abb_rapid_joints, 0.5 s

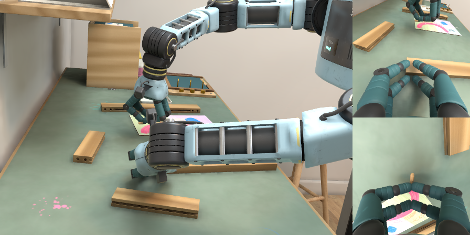R joints 84 23 -99 75 -101 80 -100, 555 -126 40, 8 -11 -99, 90 -42 12, 0, tips 19 -5 108, 19 7 110, -19 5 108, -19 -5 108. L joints 55 37 -70 62 -53 61 -169, 558 102 29, 4 -84 -54, -98 -13 14, 4, tips 19 10 131, 19 -10 131, -19 -10 131, -19 10 131. Torso joints 672. Base. Camera 645 887 396, -16 -94 -31, -99 13 10
T_ROB_R: MoveAbsJ [83.7,23.3,-99.0,74.9,-100.7,79.7,-100.5], vmax, fine, tool0;
T_ROB_R: g_MoveTo 0.0;
T_ROB_R: Set_thumb [18.6,-5.4,108.4];
T_ROB_R: Set_index [18.6,6.9,109.6];
T_ROB_R: Set_middle [-18.6,5.0,108.2];
T_ROB_R: Set_ring [-18.6,-5.1,108.2];
T_ROB_L: MoveAbsJ [55.3,36.9,-69.7,62.3,-53.4,60.7,-169.0], vmax, fine, tool0;
T_ROB_L: g_MoveTo 4.2;
T_ROB_L: Set_thumb [18.7,10.3,131.0];
T_ROB_L: Set_index [18.6,-10.2,131.2];
T_ROB_L: Set_middle [-18.6,-10.1,131.1];
T_ROB_L: Set_ring [-18.6,9.8,131.2];
Set_torso [672.1];
Set_base [0.0,0.0,0.0];

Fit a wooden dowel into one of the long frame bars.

T_ROB_R: MoveAbsJ [80.5,-2.2,-103.1,51.9,-105.0,76.2,-126.7], vmax, fine, tool0;
T_ROB_R: Set_thumb [18.6,1.9,102.2];
T_ROB_R: Set_index [18.6,-6.6,97.9];
T_ROB_R: Set_middle [-18.6,-6.2,98.8];
T_ROB_R: Set_ring [-18.6,6.1,98.8];
T_ROB_L: MoveAbsJ [55.2,36.8,-69.7,62.1,-53.4,60.7,-169.1], vmax, fine, tool0;
T_ROB_L: g_MoveTo 4.3;
T_ROB_L: Set_thumb [18.7,10.1,131.2];
T_ROB_L: Set_index [18.6,-10.1,131.7];
T_ROB_L: Set_middle [-18.6,-12.2,132.2];
T_ROB_L: Set_ring [-18.6,10.3,131.7];
Set_base [0.0,-0.1,0.0];
